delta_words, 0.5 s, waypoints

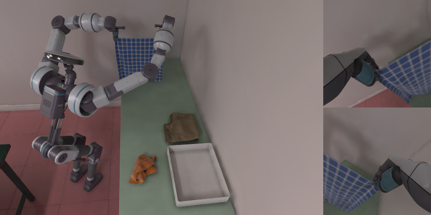R 54 836 1793, -2 98 18, -13 -18 98, 0, tips 19 53 151, 31 65 153, 6 67 154. L -343 857 1741, -2 99 16, 12 16 -98, 0, tips 21 -51 151, 29 -67 154, 6 -66 152. Base. Camera 1371, 4 69 73, 100 -6 0

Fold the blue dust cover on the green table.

R left 4 down 44 near 25t506518493i499488495m501493497 L right 1 down 41 near 23t503483493i500513495m500504498 B500500500
